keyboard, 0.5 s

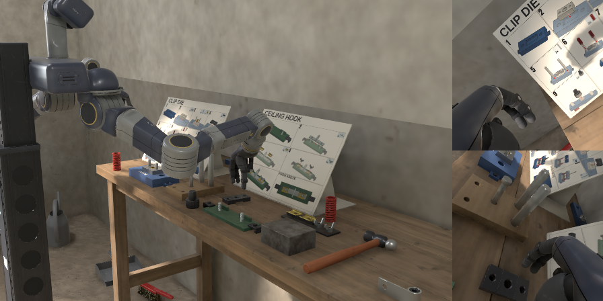R 42 457 1554, 0 100 0, -34 0 94, 55, tips 15 12 125, 24 81 126, 6 82 125, -10 41 66, -21 39 60. L -448 324 2113, 0 100 -1, -82 0 -57, 36, tips 15 -21 124, 24 -72 125, 7 -72 125, -10 -41 66, -21 -39 60. Base. Camera 526, 0 22 98, 100 0 0

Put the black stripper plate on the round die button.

R> a10 f25 w10 q9
